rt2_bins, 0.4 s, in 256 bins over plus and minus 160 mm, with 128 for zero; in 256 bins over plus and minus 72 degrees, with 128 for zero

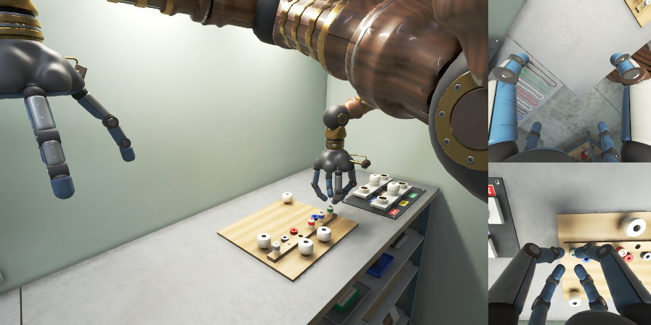R 539 -302 96, -1 -1 -100, 70 71 -1, 34, tips 0 -27 179, 27 0 179, 0 27 179, -26 0 179. L 578 453 391, 0 0 -100, 0 -100 0, 195, tips 0 110 179, 110 0 179, 0 -110 179, -110 0 179. Base. Camera 95 468 501, 74 -61 -30, -65 -76 -5

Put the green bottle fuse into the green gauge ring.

0 130 134 124 128 128 128 210 128 128 128 128 128 128 128 128 128 128 128 128 128 128 128 128 128 128 0 128 128 128 128 128 128 128 128 128 128 128 128 128 128 128
